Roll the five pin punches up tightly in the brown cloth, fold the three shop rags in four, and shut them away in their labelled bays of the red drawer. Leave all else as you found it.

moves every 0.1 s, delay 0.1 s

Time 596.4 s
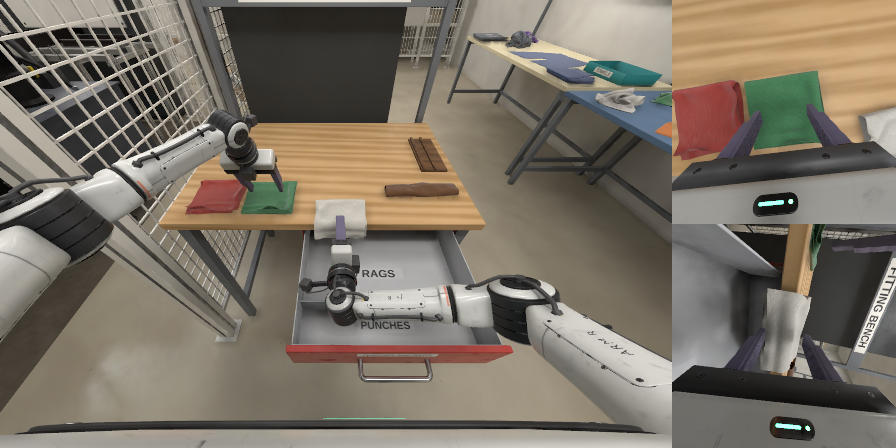C549 R505631360498522597499403522070e574587283 L446617389499591541600500501084e414554294 E500549

R500500500
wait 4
R500499502501500500500
R500498505502500500500
R500497503502500500500
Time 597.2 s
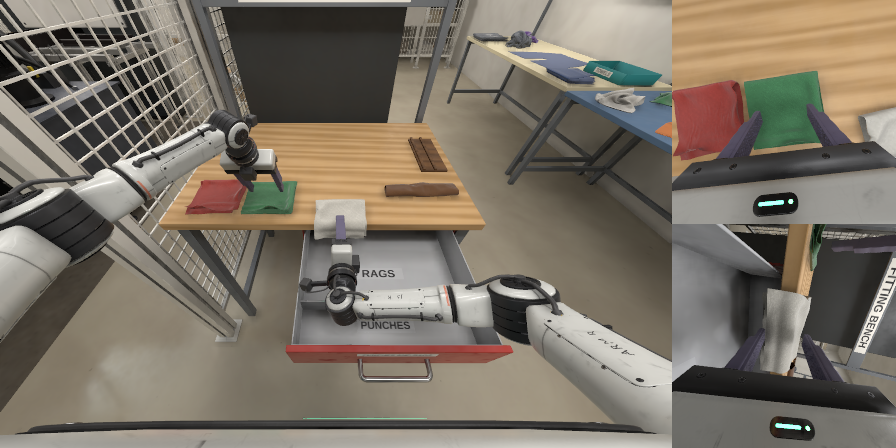C549 R505630360498522598499402522070e574587283 L446617389499591541600500502084e414554294 E500549

R500496500
R500496499501500500500
R500496499
R500495498501500500500
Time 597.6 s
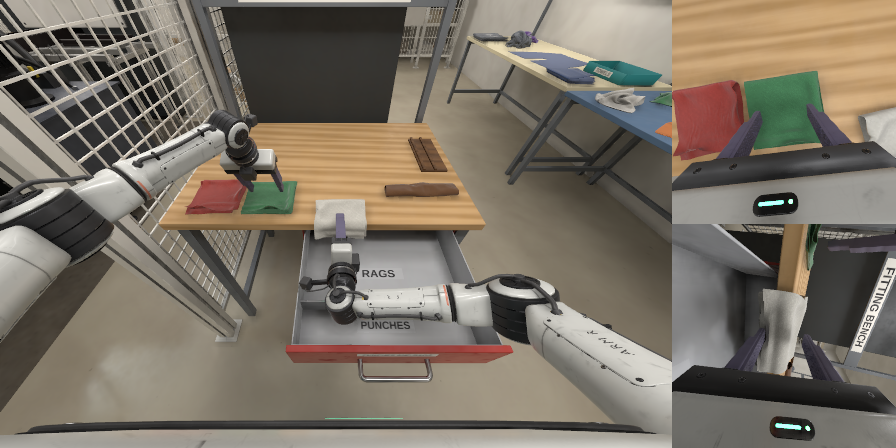C549 R505629361498520598499402520070e574587283 L446617389499591541600500502084e414554294 E500549

R500493496502500500500
R500492495
R500493495501501500500
R500493496502501500500
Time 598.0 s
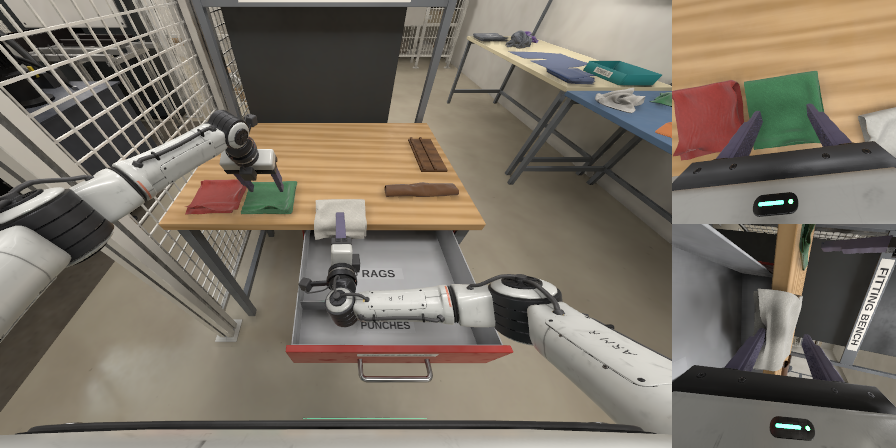C549 R505626359498518598499402518070e575587283 L446617389499591541600500502084e414554294 E500549

R500493496502500500500
R501493497502500500500
R500493497502500500500e501497502
R500493499502500500500e501496503
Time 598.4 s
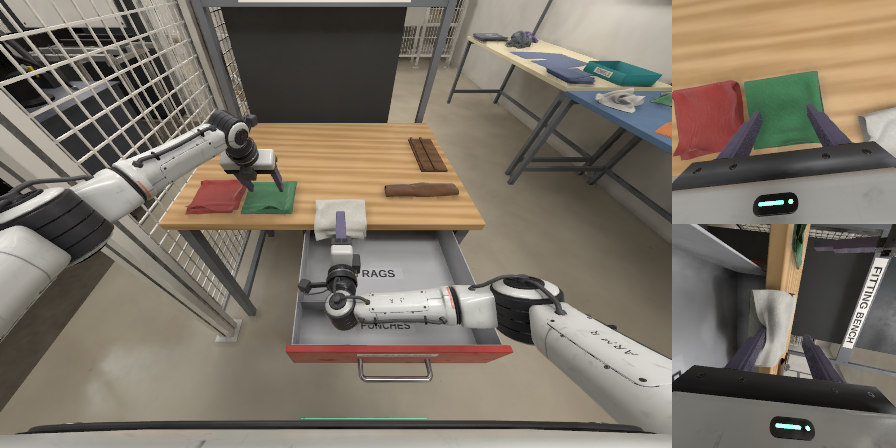C549 R505623358499515599500401515070e576587283 L446617389499591541600500502084e414554294 E500549

R500492501
R500495503
R500498504
R500500504
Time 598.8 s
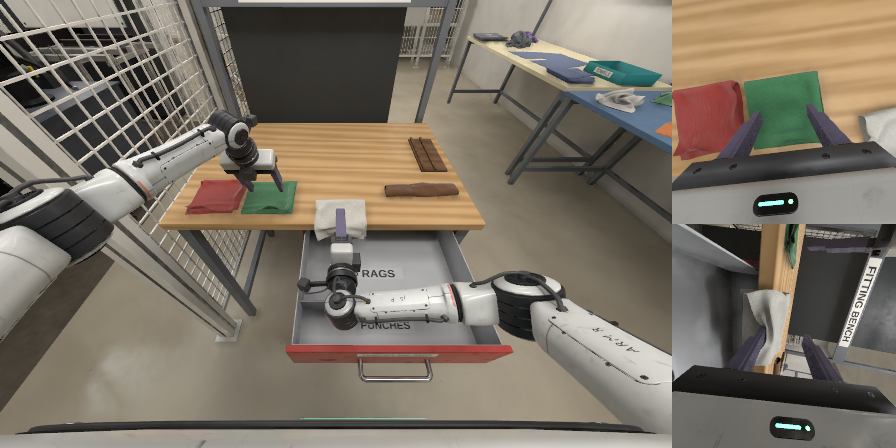C549 R505620358499514599500401514070e576586284 L446617389499591541600500502084e414554294 E500549

R500500504
R500500505
R500500505
hold
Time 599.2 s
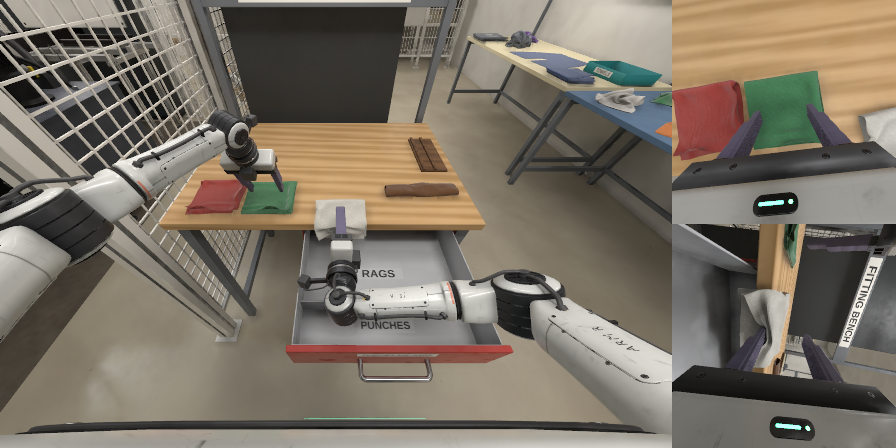C549 R505620360499514599500401514070e575585284 L446617389499591541600500502084e414554294 E500549

hold
hold
R500501495500500500497 L519498495
R500503491500500500494 L538495489499500500497e513497506
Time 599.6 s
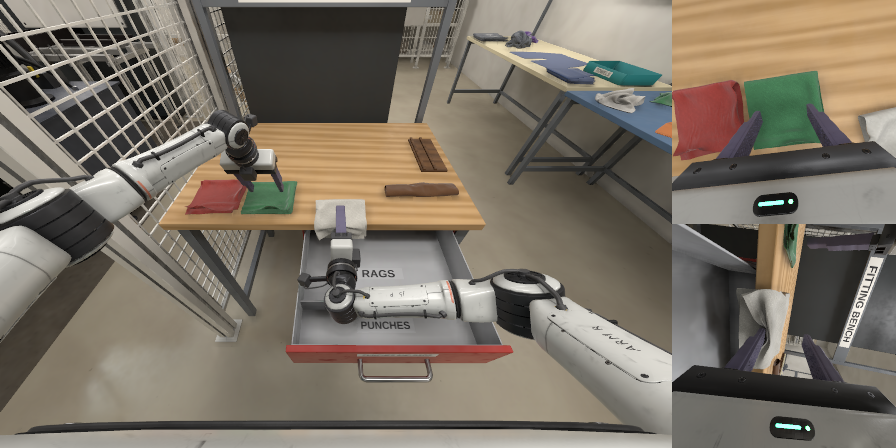C549 R505620360499514599500401514070e575585284 L446617389499591541600500502084e414554294 E500549

R501504489 L546494486498500500500e517495507
R501504489500500500490 L545494487498500500500
R500504489 L544495487498500500500
R500504490500500500497 L544496487
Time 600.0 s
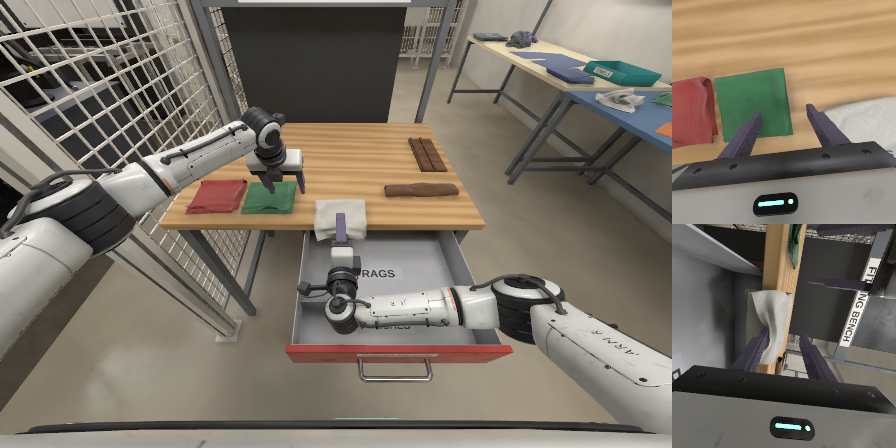C549 R505622355499514599500401514060e576587283 L466614383499592539600500502081e421553296 E500549

R500505491499500500500 L545500486499500500500
R500505492499500500497 L544505485
R500505493499500500500 L544508485499500500500
R500505493498500500496 L544508485e529501502
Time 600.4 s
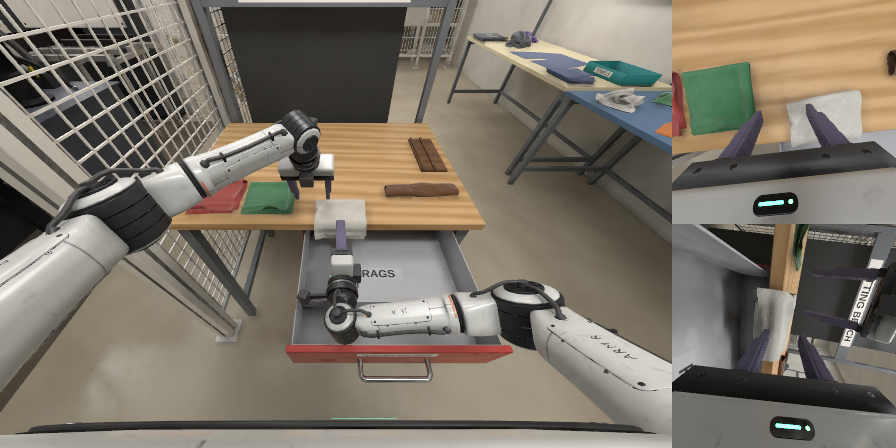C549 R505624351499515599500401515054e576588281 L486615377499593537600501502081e432554299 E500549

R500505492 L544507485499500499500e529500501
R500505493499500500500 L540507486e530501501
R500503496499500500500 L524510492499500500500
L508512498
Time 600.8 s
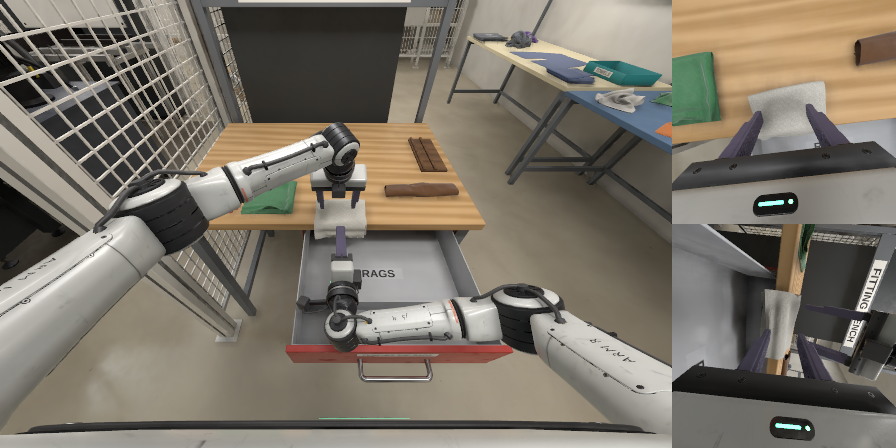C549 R505626348498517599500401517050e577589280 L504618371499593536600500502081e445555299 E500549

L500513500
L499512500
L500509500
L500506500
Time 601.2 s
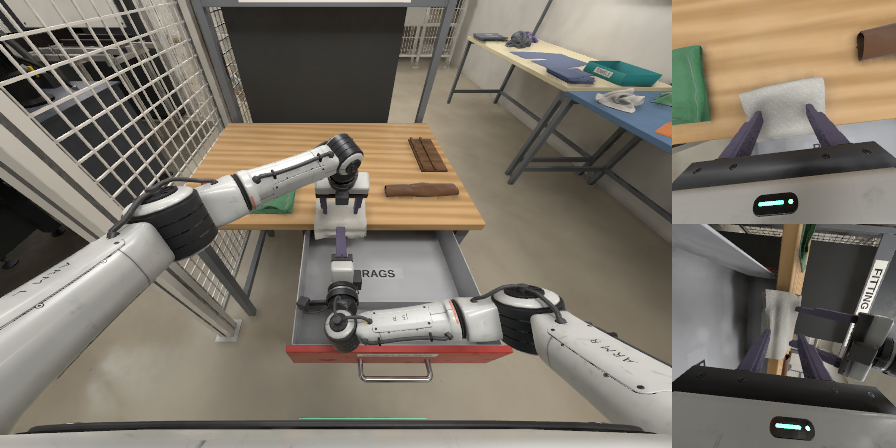C549 R505626348498517598500402517050e577589280 L505624371499594535600500502081e448557299 E500549

L500504500
L500503500
L500503500500500500497
L500504501500500500509
